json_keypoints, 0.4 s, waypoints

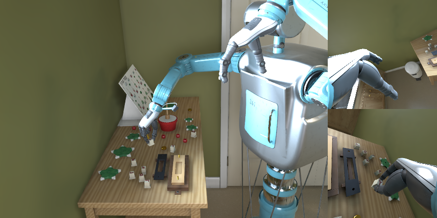R 535 -249 97, -1 0 -100, 95 30 -1, 9, tips 15 27 124, 16 57 126, 6 45 63. L 400 268 516, 0 0 -100, -100 0 0, 96, tips 15 12 123, 21 -106 124, 4 -106 125. Base. Camera 817 884 729, -28 -88 -38, -94 33 -7
{"right": {"points": [535.6, -249.0, 216.7, 521.3, -253.4, 96.7, 548.5, -244.9, 96.6], "thumb": [15.3, 27.3, 124.1], "index": [15.9, 56.9, 125.8], "middle": [6.3, 44.8, 62.6]}, "left": {"points": [400.7, 267.4, 635.6, 342.4, 267.6, 515.8, 458.4, 267.5, 515.5], "thumb": [15.2, 12.0, 123.1], "index": [21.2, -105.7, 124.2], "middle": [4.1, -106.2, 125.3]}, "base": [0.0, 0.0, 0.000]}

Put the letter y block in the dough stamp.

{"right": {"points": [495.1, -120.8, 217.9, 488.5, -119.6, 97.7, 508.2, -123.0, 98.3], "thumb": [16.0, 41.2, 120.9], "index": [18.1, 44.3, 120.8], "middle": [6.3, 44.9, 62.2]}, "left": {"points": [442.4, 249.2, 549.6, 384.0, 248.9, 429.8, 500.0, 249.8, 429.4]}, "base": [-0.1, -0.2, 0.000]}
